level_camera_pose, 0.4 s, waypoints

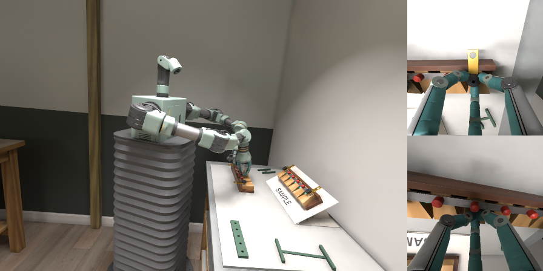R 289 486 1262, 18 98 10, 29 -15 94, 0, tips 0 -5 145, 4 4 146, -5 3 146. L 265 475 1434, 0 100 -3, -49 3 87, 19, tips 0 15 146, 17 -10 147, -14 -9 146. Base. Camera 547, 2 21 98, 100 -9 0
R572621566518598510529485594000t500500500i500500500m500500500 L566619608500600497451503587019t500500500i500500500m500500500 B500500500

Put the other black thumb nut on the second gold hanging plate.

R572624565517598510530486594042t500526481i467479468m534480467 L567619608499600498523502597003t502483491i473515482m523511485
